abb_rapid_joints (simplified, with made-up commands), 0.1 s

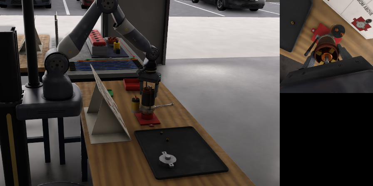R joints 0 45 87 0 48 -51, 525 -2 151, 0 0 -100, -77 64 1, 71. Torso joints 587. Base. Camera 40 -1538 783, 26 90 -36, 97 -26 4
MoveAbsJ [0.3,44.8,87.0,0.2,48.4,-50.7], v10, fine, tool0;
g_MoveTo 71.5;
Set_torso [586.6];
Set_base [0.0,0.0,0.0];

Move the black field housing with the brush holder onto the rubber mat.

MoveAbsJ [0.4,43.3,86.7,0.2,50.3,-50.7], v60, fine, tool0;
g_MoveTo 61.5;
